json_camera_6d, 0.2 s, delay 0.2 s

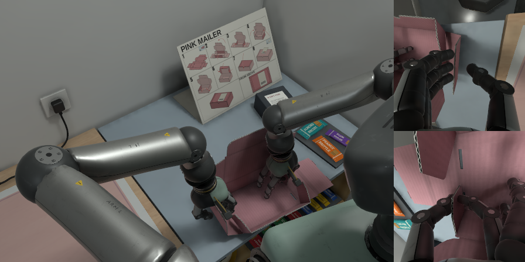R 278 148 1245, 23 54 81, -86 50 -9, 0, tips 0 -12 145, 23 80 144, 0 3 144, -23 78 145. L 51 214 1048, 22 59 78, -86 49 -14, 21, tips 0 21 145, 23 -17 146, 0 -17 146, -23 -17 146. Base. Camera 1059, 0 -67 -74
{"right": {"position": [0.278, 0.148, 1.245], "rotation": [0.447, 0.677, -0.585, -0.864, 0.497, -0.086], "gripper": 0.000, "thumb": [0.000, -0.012, 0.145], "index": [0.023, 0.080, 0.144], "middle": [0.000, 0.003, 0.144], "ring": [-0.023, 0.078, 0.145]}, "left": {"position": [0.051, 0.214, 1.048], "rotation": [0.462, 0.638, -0.617, -0.860, 0.492, -0.135], "gripper": 0.021, "thumb": [0.000, 0.021, 0.145], "index": [0.023, -0.017, 0.146], "middle": [0.000, -0.017, 0.146], "ring": [-0.023, -0.017, 0.146]}, "base": [0.000, 0.000, 0.000]}

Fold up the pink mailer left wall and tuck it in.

{"right": {"position": [0.278, 0.152, 1.251], "rotation": [0.447, 0.675, -0.587, -0.858, 0.509, -0.068], "gripper": 0.000, "thumb": [0.000, 0.014, 0.131], "index": [0.023, 0.077, 0.145], "middle": [0.000, -0.030, 0.122], "ring": [-0.023, 0.078, 0.145]}, "left": {"position": [0.018, 0.229, 1.050], "rotation": [0.467, 0.659, -0.590, -0.855, 0.506, -0.112], "gripper": 0.038, "thumb": [0.000, 0.029, 0.145], "index": [0.023, -0.026, 0.146], "middle": [0.000, -0.026, 0.146], "ring": [-0.023, -0.026, 0.146]}, "base": [0.000, 0.000, 0.000]}
